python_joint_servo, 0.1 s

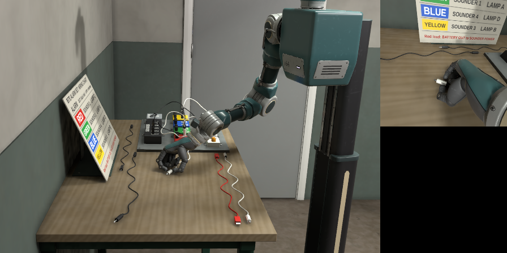R joints -7 31 -29 111 -11 -56 94, 453 -136 -11, 29 38 -88, 80 -61 0, 9, tips 18 30 107, 18 64 108, 6 44 75, -10 40 67, -22 39 59. Torso joints 810. Base. Camera 774 1261 591, -26 -92 -29, -97 26 3
arm.servo_j([-0.126, 0.549, -0.515, 1.943, -0.195, -0.972, 1.637])
arm.gripper.move(0.009)
arm.move_thumb(0.018, 0.030, 0.107)
arm.move_index(0.018, 0.064, 0.108)
arm.move_middle(0.006, 0.044, 0.075)
arm.move_ring(-0.010, 0.040, 0.067)
arm.move_little(-0.022, 0.039, 0.059)
torso.move(0.810)
base.move(0.000, 0.000, 0.000)

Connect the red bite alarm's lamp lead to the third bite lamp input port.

arm.servo_j([-0.129, 0.541, -0.516, 1.924, -0.207, -0.955, 1.641])
arm.move_thumb(0.018, 0.029, 0.107)
arm.move_little(-0.021, 0.039, 0.058)
